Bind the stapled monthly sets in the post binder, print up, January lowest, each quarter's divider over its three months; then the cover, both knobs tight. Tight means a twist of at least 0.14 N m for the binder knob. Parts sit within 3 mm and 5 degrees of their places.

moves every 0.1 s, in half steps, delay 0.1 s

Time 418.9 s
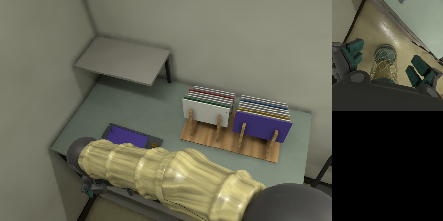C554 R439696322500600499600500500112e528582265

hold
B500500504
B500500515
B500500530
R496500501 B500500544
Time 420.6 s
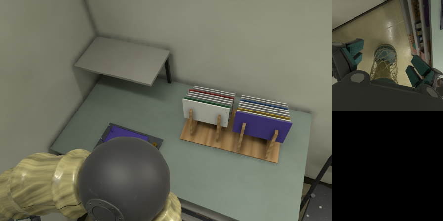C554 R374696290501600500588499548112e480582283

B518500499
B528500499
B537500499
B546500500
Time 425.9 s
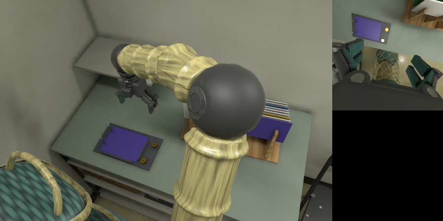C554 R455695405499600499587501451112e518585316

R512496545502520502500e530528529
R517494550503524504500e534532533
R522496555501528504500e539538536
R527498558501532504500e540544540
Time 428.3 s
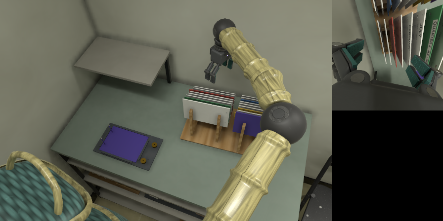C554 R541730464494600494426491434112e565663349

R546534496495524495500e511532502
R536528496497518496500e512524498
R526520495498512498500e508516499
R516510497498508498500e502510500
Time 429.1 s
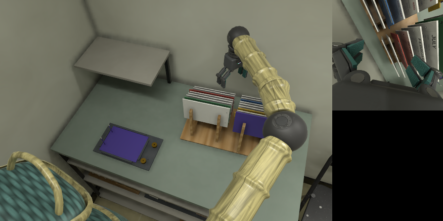C554 R552738463495599490414491450112e567670349

R501492484495492497460
R504482467491482494460
R507472450488472490460
R509464433485464486460e521464470
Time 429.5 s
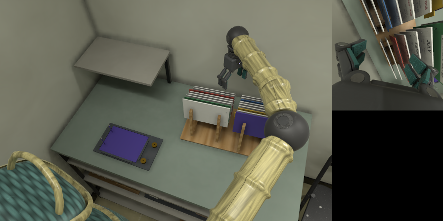C554 R553735456502599484421492440071e569665347

R511460425485460482460e524458465
R515460424484460478460e521450460
R515462426486462476475e519450460
R512466433488464476500e517454460
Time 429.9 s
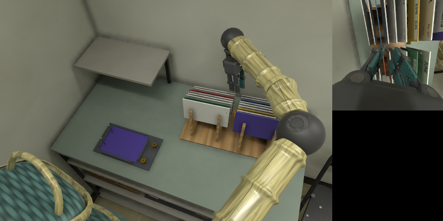C554 R556726440523595478441495419012e574655338

R510472443490468477500e512458465
R508478454492472479500e507464472
R508484464495476481500e506472477
R505492473497480482500e503480485
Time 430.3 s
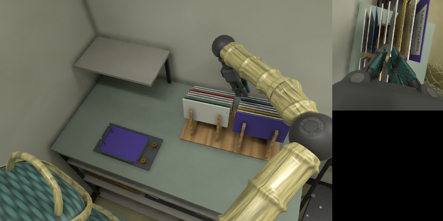C554 R558722429542588481460499408012e577647330

R503506481498486486500
R500514488497492492500
R499510494497496496500
R500502500
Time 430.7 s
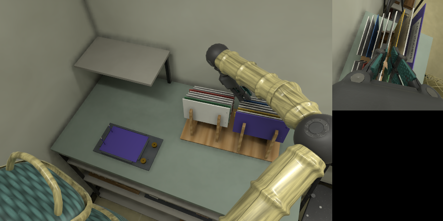C554 R559724426550585482467500406012e577646329

hold
hold
hold
R502518500500502500500
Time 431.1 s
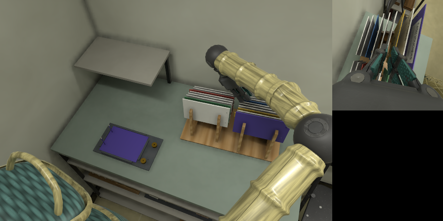C554 R559723426550585482467500406012e577646329

R504536497500504502500
R502546500e507526507
R500544500e507528507
R500546498
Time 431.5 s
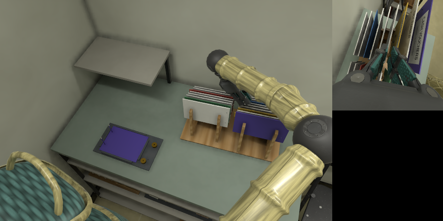C554 R559734426549585482465500406012e578650331

R498542498
R498540500
R498536500e503522508
R498522500e505516503
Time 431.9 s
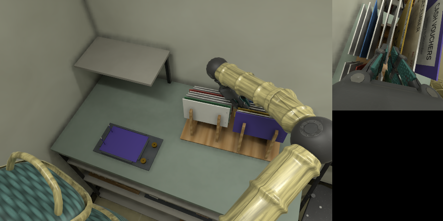C554 R559741426549585482465500406012e578654333

hold
hold
hold
hold
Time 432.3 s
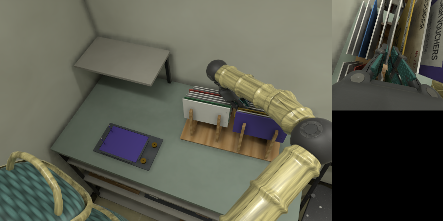C554 R559742426549585482465500406012e579655333

hold
R500500498500500500488
hold
hold
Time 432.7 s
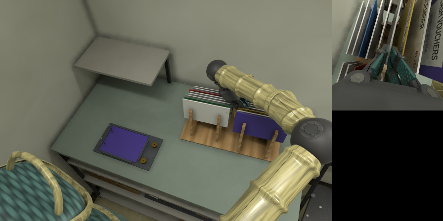C554 R559742426549585482465500406004e579655333

hold
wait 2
R504472499501500506500
R510442498504500509500
R517412493504500513500e523472455
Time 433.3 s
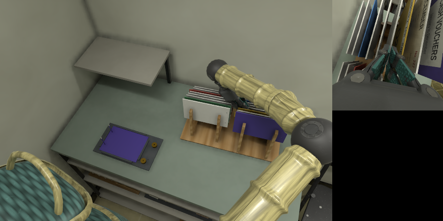C554 R560739426546587482465499406003e580652330

R519394491507500519500e529472446
R515390493509502527500e532474440
R509394494512502534500e532484441
R507412495515500540500e539502436
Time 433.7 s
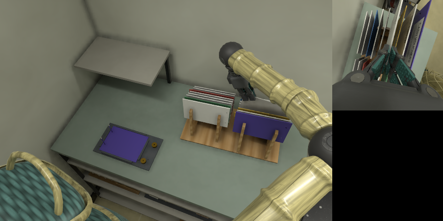C554 R563713424527596490465500406003e587647316

R508430490516500546500e544518437
R524450486517500548500e549532432
R540466483517500550500e551544430
R547478478517500550500e549552430
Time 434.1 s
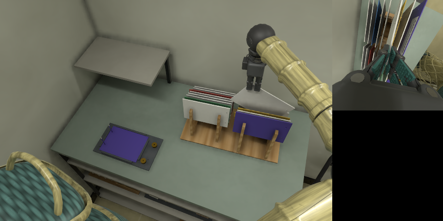C554 R567702422496600501465500406003e597653302

R549482477517502550500e545556431
R548498475517502550500e541562436
R552514474517500550500e538570436
R554524474519500547500e532570441
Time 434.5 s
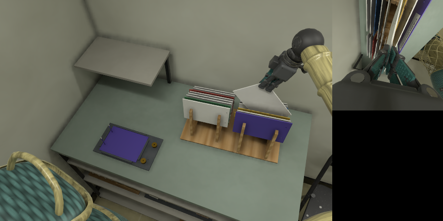C554 R579700416455588516465499406003e606667287

R553528476516502546500e525568449
R547534479514502542500
R540542483513500536500
R536542486512500532500
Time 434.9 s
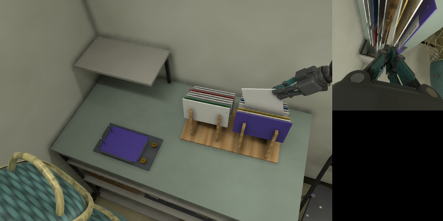C554 R590707411430566526465499406003e610680278

R532538486511500528500
R521534490507500519500
R509530494504500509500
R500518498
